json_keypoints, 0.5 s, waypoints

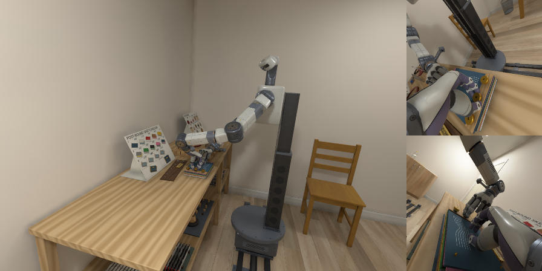R 431 312 49, 13 66 -74, 14 73 67, 9, tips 16 38 122, 24 61 125, 7 61 125, -10 40 66, -21 39 59. L 440 432 59, 2 0 -100, 61 79 1, 16, tips 15 -30 125, 24 -62 126, 6 -60 125, -10 -43 56, -22 -42 51. Base. Camera 41 1583 590, 29 -93 -25, -95 -31 5
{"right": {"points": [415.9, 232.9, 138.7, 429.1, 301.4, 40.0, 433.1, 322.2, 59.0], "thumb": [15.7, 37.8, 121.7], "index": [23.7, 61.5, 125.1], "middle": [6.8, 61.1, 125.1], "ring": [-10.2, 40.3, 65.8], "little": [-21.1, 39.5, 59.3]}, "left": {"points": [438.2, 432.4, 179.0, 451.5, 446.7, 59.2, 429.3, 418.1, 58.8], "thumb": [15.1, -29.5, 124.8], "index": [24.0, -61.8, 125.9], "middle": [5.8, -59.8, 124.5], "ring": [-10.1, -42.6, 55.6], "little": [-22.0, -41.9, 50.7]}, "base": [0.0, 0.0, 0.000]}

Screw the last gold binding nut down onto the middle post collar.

{"right": {"points": [417.3, 232.0, 125.6, 428.4, 285.1, 13.9, 437.8, 332.8, 55.9], "thumb": [13.7, 1.9, 124.8], "index": [23.7, 61.5, 125.0], "middle": [6.8, 61.0, 125.1], "ring": [-10.3, 40.2, 65.8], "little": [-21.0, 39.6, 58.9]}, "left": {"points": [441.1, 433.4, 177.0, 460.1, 448.3, 57.0, 422.2, 419.0, 57.0], "thumb": [15.0, -26.0, 124.2], "index": [23.5, -68.4, 125.6], "middle": [5.8, -68.3, 124.7], "ring": [-10.1, -40.6, 60.1], "little": [-21.5, -39.8, 55.3]}, "base": [-0.2, 0.1, 0.000]}
